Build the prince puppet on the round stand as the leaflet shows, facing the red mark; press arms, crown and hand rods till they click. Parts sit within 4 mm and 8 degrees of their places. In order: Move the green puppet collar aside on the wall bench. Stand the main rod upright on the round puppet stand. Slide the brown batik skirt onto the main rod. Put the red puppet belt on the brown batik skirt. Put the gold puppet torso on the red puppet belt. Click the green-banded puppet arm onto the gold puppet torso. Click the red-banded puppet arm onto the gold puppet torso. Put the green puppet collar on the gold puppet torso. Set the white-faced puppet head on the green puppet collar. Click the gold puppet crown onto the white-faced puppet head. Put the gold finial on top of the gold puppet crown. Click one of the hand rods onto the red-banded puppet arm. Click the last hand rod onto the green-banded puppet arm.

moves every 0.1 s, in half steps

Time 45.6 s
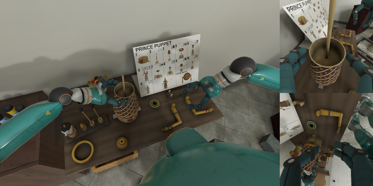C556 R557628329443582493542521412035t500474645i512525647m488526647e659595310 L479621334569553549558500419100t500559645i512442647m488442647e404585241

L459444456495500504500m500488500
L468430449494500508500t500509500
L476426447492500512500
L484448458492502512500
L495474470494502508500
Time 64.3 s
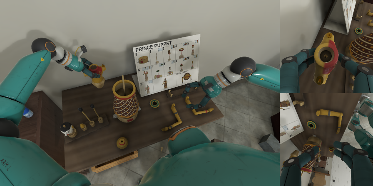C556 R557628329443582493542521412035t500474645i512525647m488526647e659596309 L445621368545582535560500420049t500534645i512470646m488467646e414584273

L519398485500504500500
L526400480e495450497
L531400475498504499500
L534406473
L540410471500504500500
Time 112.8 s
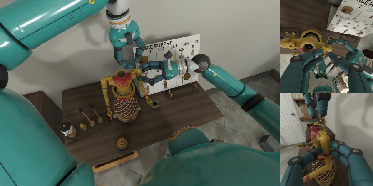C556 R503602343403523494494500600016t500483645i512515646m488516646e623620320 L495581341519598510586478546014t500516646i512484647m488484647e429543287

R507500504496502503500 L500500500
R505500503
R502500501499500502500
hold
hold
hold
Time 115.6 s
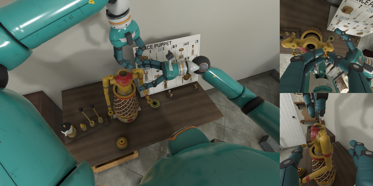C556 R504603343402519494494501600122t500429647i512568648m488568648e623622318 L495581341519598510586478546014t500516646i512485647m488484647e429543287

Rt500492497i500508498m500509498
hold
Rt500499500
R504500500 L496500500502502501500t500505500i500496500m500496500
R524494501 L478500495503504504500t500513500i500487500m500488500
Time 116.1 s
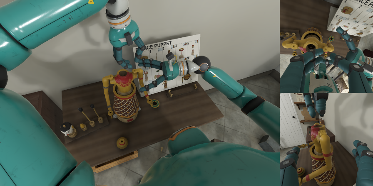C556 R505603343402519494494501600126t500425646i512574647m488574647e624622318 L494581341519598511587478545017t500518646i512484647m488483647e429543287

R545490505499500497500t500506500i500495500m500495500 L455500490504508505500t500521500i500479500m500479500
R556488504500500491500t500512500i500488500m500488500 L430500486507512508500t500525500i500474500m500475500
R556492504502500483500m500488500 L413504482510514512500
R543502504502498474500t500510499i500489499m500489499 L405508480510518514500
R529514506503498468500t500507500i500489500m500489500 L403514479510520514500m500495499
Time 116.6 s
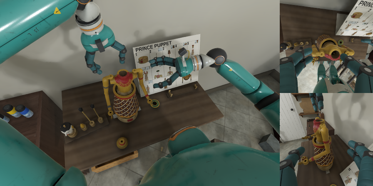C556 R518602345406534494494501600104t500438646i512560647m488559647e634615319 L472582337511598517594484531070t500544646i512457647m488458647e419545275

R519528507503498463500t500506500i500489500m500488500 L402518481512520515500
R517538507503500463500t500506500i500488500m500488500 L404524481512520515500e463506420
R516548508503500463500t500506500i500488499m500488498 L406532481514522516500
R516554508503498463500t500507500i500489496 L409538480513524518500
R511564508502498462500t500508499i500495498m500494497 L412548479513524518500
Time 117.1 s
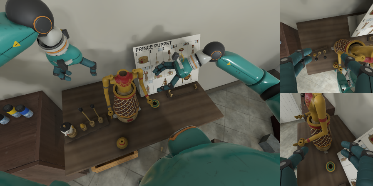C556 R523616347424564494493500600078t500447646i512542645m488543645e634603324 L446591332500596528599497510072t500545646i512456647m488456646e410548254

R509568509503500463500t500509499i500497497m500497497 L415550481514524516500
R505570507503500463500t500509496 L419556483514524516500
R505574507503500463500t500500501i500496499m500497499 L422562482515524519500
R503576506503500463500t500508501i500492499m500493499 L425566484515524519500
R503576508503498463500t500502498i500501500m500501500 L430570484514522516500
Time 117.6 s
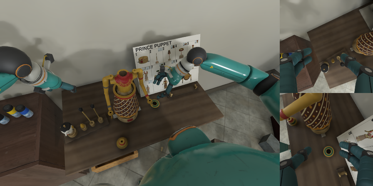C556 R525637349450586496493500600064t500457645i512537643m488537642e626600329 L424608327492591542598514488072t500545646i512456647m488456646e407549233

R501572507503498463500i500502500m500502500 L431572485514522516500
R499570506503500463500 L433574485514522516500
R498566504503500463500 L438572486515520515500
R496560503503500463500 L445566489513518514500
R495552502502500465500 L457552491509514509500
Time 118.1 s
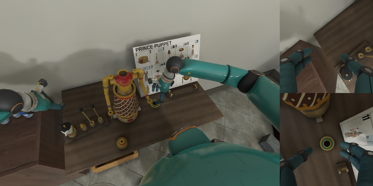C556 R526655350482598498492501600065t500458642i512540643m488541642e610599333 L406627324488583554591530473072t500545646i512456647m488456646e408548224

R495544502503498468500 L471536494506510505500
R497528501503498477500 L488516498
R500516500501500485500 L496504498501500503500
R500508500500500491500
L502500501500500500500
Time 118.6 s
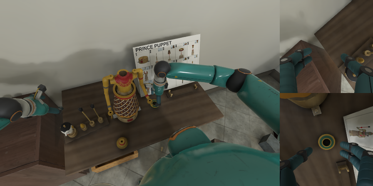C556 R525661351499600499491501600065t500458642i512540643m488541642e598598333 L404630323488582556590533471072t500545646i512456647m488456646e408548224

hold
hold
R501518498
R501536498 L500498500
R500542500502502501500
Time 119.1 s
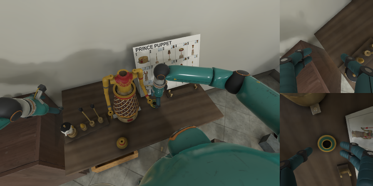C556 R526665350499600499491501600065t500458642i512540643m488541642e598600333 L404630323488582556590533470072t500545646i512456647m488456646e408548224

R498540499
R499536497
R500528500t500502497i500497494m500496494
R502520501t500505493i500496493m500495493
R500514500i500496493
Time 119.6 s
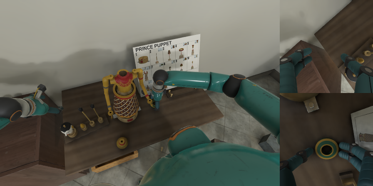C556 R525674350499600500492500600058t500461638i512537637m488536637e597604331 L404630323488582556590533470072t500545646i512456647m488456646e408548224

R500510500i500496493m500496493
R500508500t500502497i500495494m500496494
R500506500i500495496m500496496
Rt500501498i500495498m500495498
Rt500502496i500496499
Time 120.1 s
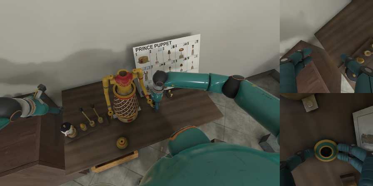C556 R525676351498600500492500600049t500464633i512530631m488531631e597605331 L404630323488582556590533470072t500545646i512456647m488456646e408548224

Rt500504497i500495500m500501500
Rt500499503i500495500
Rt500501501i500499499m500498499
Rt500504500i500497498m500496499
R500500500t500505498m500495499
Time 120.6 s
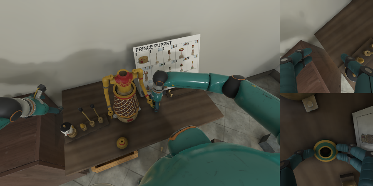C556 R525675350498600500492500600048t500465632i512529631m488530631e597605331 L404630323488582556590533470072t500545646i512456647m488456646e408548224

R500486500t500505498i500497499
R500472500t500505498i500496499m500495499
R500468500t500506498e504492505
R500472500
R500484500
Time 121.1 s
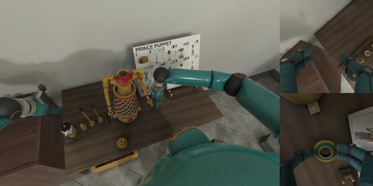C556 R525669350498600500492500600047t500465632i512529631m488530631e598603332 L404630323488582556590533470072t500545646i512456647m488456646e408548224

hold
hold
R507480504
R517458507
R524434510500502500500 L500500500
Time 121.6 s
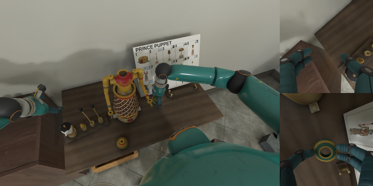C556 R528662351498600500492500600047t500465632i512529631m488530631e600600333 L404630323488582556590533470072t500545646i512456647m488456646e408548224

R527418509498504499500
R522406509498506499500
R517402507498506499500
R507398504498506499500
R502398501
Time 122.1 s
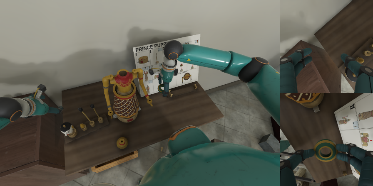C556 R532636353499600499497501600047t500465632i512529631m488530631e605587336 L404630323488582556590533470072t500545646i512456647m488456646e408548224

R492398498498504499500
R484400496498506499500e482424509
R474400493500506500500e478406504
R469402491500506500500e469412499
R460406486498506499500e461416493
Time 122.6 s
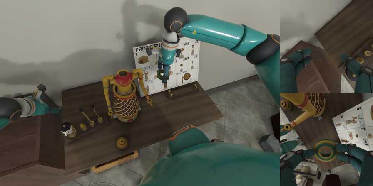C556 R527611352499600499502501600047t500465632i512529631m488530631e600566338 L404630323488582556590533470072t500545646i512456647m488456646e408548224

R455414483498506499500e452424488
R447416481500506500500e445422480
R439422479498506499500e436434476
R432430476498506499500
R422442473500508500500e418454466
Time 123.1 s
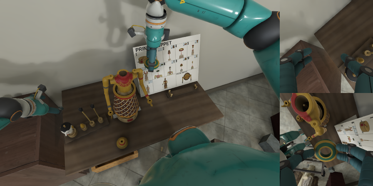C556 R510588346500600497509503600047t500465632i512529631m488530631e583548333 L404630323488582556590533470072t500545646i512456647m488456646e408548224

R415456469500508500500e412454457
R411474467500508500500e410472453
R415504469500508500500
R425528475500508500500
R446534483499506502500
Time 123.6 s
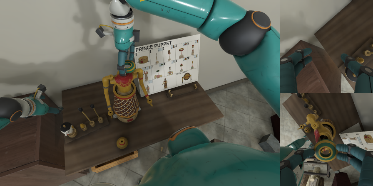C556 R487587338500600497516503599047t500465632i512529631m488530631e559543321 L404630323488582556590533470072t500545646i512456647m488456646e408548224

R467530490499504502500
R487520495
hold
hold
hold
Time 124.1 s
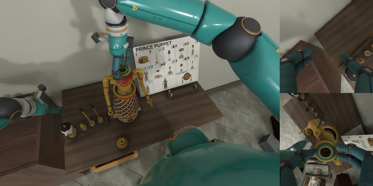C556 R485590337499600496517504598047t500465632i512529631m488530631e556545320 L404630323488582556590533470072t500545646i512456647m488456646e408548224

R502502501
R501504503502500501500
hold
R501504503
R500508500
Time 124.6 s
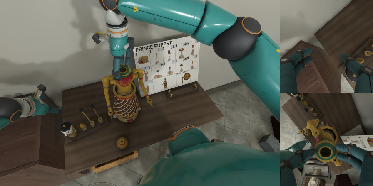C556 R485591337499600497517503598047t500465632i512529631m488530631e556546320 L404630323488582556590533470072t500545646i512456647m488456646e408548224

R500512500
hold
hold
R500500500
Rt500506497i500497500
Rt500505498i500498500m500497499
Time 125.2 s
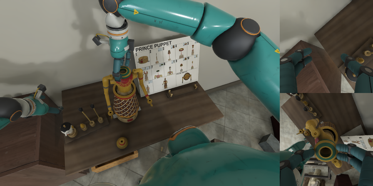C556 R485592337499600497517503598047t500465632i512529631m488530631e556546321 L404630323488582556590533470072t500545646i512456647m488456646e408548224

R500498500t500502500i500499500m500499500
R500496500t500499502i500501500m500501500
R500494500t500497503i500502499m500502500
R500494500t500495505i500504500m500504502
R500494500t500493509i500508510m500507510
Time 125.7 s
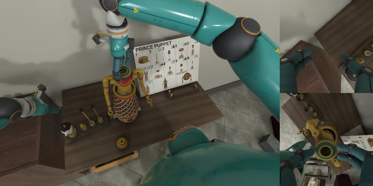C556 R485591337499600497517503598051t500463634i512530631m488532631e556546320 L404630323488582556590533470072t500545646i512456647m488456646e408548224

R500494500t500496507i500507510
R500494500
R500494500t500498502i500504504m500504504
Rt500500501m500503502
hold
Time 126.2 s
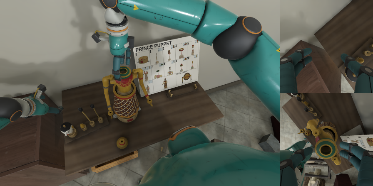C556 R485590337499600497517503598065t500458642i512539641m488540642e556545320 L404630323488582556590533470072t500545646i512456647m488456646e408548224

Rt500502499i500501501
hold
R500496500t500500499
R500478500 L503504495495502497500
R501458498m500499500 L507508486488504494500
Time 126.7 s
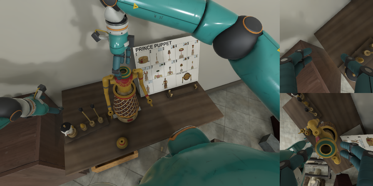C556 R485588338499600497517503598065t500459642i512541643m488541642e556544319 L404630323489583555590532469072t500545646i512456647m488456646e408548224

R512444499t500500499i500499499m500499499 L514514478482508491500
R523444503 L517520471480510487500
R543478509504500505500 L520524465478510486500
R557518512507496508500i500500499 L521526464479510489500
R569542515509494514500 L522526462479508489500
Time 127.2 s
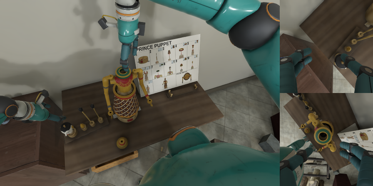C556 R493580339496600500516500599064t500459641i512540642m488540641e567540324 L409636314502592539589516458072t500545646i512456647m488456646e408549224

R576552515511494517500 L524528454479508489500
R579560512515492519500 L523530451480508490500
R580564510516490517500 L519524460484508492500
R579566512514492516500 L514516473489504494500
R578568514512492515500 L506508488495502497500
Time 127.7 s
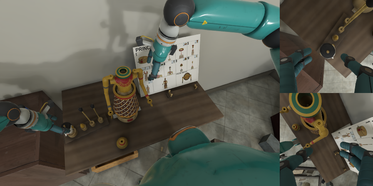C556 R512595342480597512511490599064t500459641i512540641m488540641e601549335 L414642304512596524587502451072t500545646i512456647m488456646e408549225

R578570514512492515500
R578568511512492515500
R579568512512492515500e612540479
R580568515514492516500
R578566514514492516500
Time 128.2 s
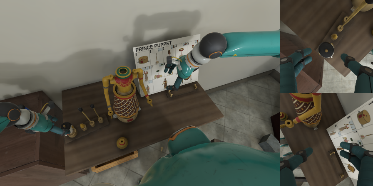C556 R536615346463590522505478597064t500459641i512540641m488540641e632561331 L415643303513596523587501450072t500545646i512456647m488456646e408549225

R575562512514492516500
R566554512512494515500
R550540508510496512500
R533528506507496508500
R514512503
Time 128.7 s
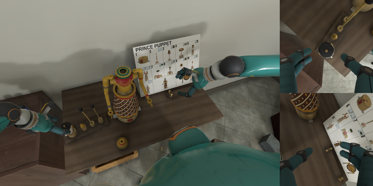C556 R551628349450582529504468595064t500459641i512540641m488540641e652569320 L415643303513597523587501450072t500545646i512456647m488456646e408549225

hold
R500500500
hold
L502504501500498500500
L504518505502496501500
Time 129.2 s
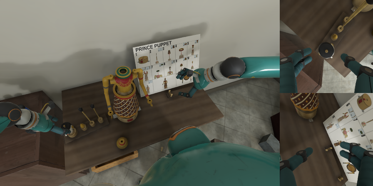C556 R552628349450582529503468595064t500459641i512540641m488540641e653569319 L415644303512596523587501451072t500545646i512456647m488456646e408549225

L506530505502494501500
L505534507502494501500
L505532507t500495500i500505500m500505500
L503526506500498500500
L503520504i500505500m500505500
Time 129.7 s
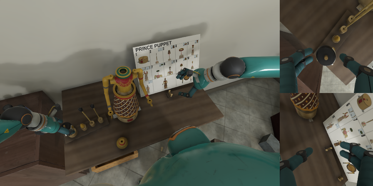C556 R551628349450582529503468595064t500459641i512540641m488540641e653569319 L416652305511596524589501454064t500541646i512460647m488460646e406553229

L501510503t500495500i500505500m500505500
L502504501t500495500i500505500m500505500
Lt500495500i500505500m500505500
L500500500t500495500i500505500m500505500
Lt500495500i500505500m500505500
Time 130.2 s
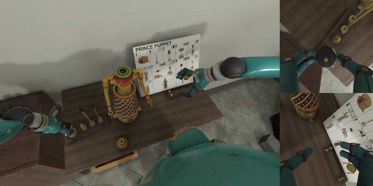C556 R551628349450582529503468595064t500459641i512540641m488540641e653569319 L416653305511596524589501454053t500535646i512465647m488465646e406554230

Lt500495500i500505500m500505500
Lt500495500i500505500m500505500
Lt500499500i500505500m500499500
Li500505500
Lt500497499i500501500m500502500
Lt500490498i500505499m500507499
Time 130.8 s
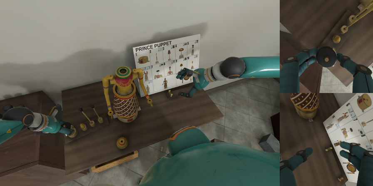C556 R551628349450582529503468595064t500459641i512540641m488540641e653569319 L416653305511596524589502454047t500533646i512471647m488467647e406554230

Lt500483496i500510498m500512498
Lt500481495i500513496m500514497
L500492500t500483495
L500474500t500483495i500515496m500515497
L500460500
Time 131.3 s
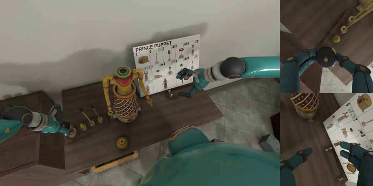C556 R551628349450582529503468595064t500459641i512540641m488540641e653569319 L416651305511596524589502454043t500530645i512471647m488468647e407553229

L501456498
L500466500
L500482500
hold
L500500500
hold
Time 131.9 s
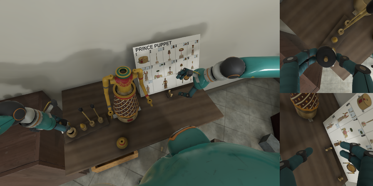C556 R551628349450582529503468595064t500459641i512540641m488540641e653569319 L416643305511596525589501454043t500530646i512471647m488468647e408550226

L500492504
L498476517
L498456530499498502500
L505436543
L517420549500498500500
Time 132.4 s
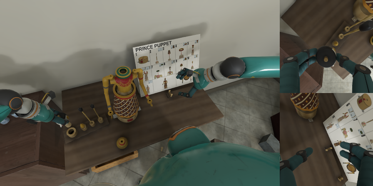C556 R551628349450582529503468595064t500459641i512540641m488540641e653569319 L417634311510596524589502455043t500530646i512471647m488468647e407550227

L526414550500496500500
L535414545
L543412543499498502500
L547416540499496502500
L549418539
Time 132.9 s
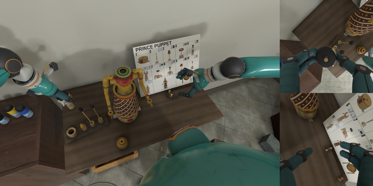C556 R551628349450582529503468595064t500459641i512540641m488540641e653569319 L426613322509597524590502457043t500530646i512471647m488468647e407551236

L555418538500498500500
L560420536500498500500
L564420533500498500500e509490561
L565422531500498500500
L566424530500496500500
